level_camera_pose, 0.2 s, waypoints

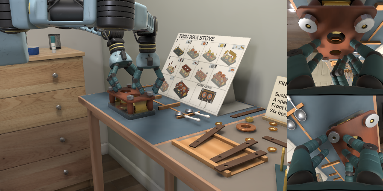R 9 269 1041, 0 100 0, -100 0 -9, 31, tips 18 -24 131, 19 24 131, -19 23 131, -19 -23 131. L -72 267 1091, 23 88 -42, 87 0 49, 60, tips 18 38 131, 19 -38 131, -19 -38 131, -19 38 131. Base. Camera 1179, -1 27 96, 100 3 0
R502567510500600500400500491031t500500500i500500500m500500500r500500500 L482567523523588458587500549060t500500500i500500500m500500500r500500500 B500500500

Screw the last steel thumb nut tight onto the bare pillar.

R499568508500600500456499410032 L482570523523588458587500549065t500503500i500499501r500499500 B500501500
